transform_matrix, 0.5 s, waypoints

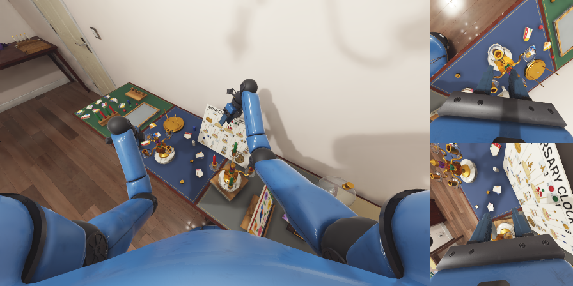R 658 -63 1108, -2 41 -91, 58 -74 -34, 45. L 546 385 1058, 28 10 -95, 95 14 29, 35. Base. Head -1 54. Camera 104 0 1681, 58 -1 -81, -1 -100 0
right matrix: 0.815 0.579 -0.018 0.658 0.535 -0.740 0.409 -0.063 0.224 -0.343 -0.912 1.108; gripper: 0.045
left matrix: -0.166 0.945 0.281 0.546 0.985 0.143 0.100 0.385 0.054 0.294 -0.954 1.058; gripper: 0.035
base: 0.000 0.000 0.000
head: -0.010 0.950

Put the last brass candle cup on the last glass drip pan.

right matrix: 0.932 0.350 0.090 0.621 0.226 -0.759 0.611 -0.190 0.282 -0.549 -0.787 1.084
left matrix: -0.166 0.945 0.282 0.545 0.985 0.143 0.101 0.385 0.055 0.294 -0.954 1.058
head: 0.003 0.952
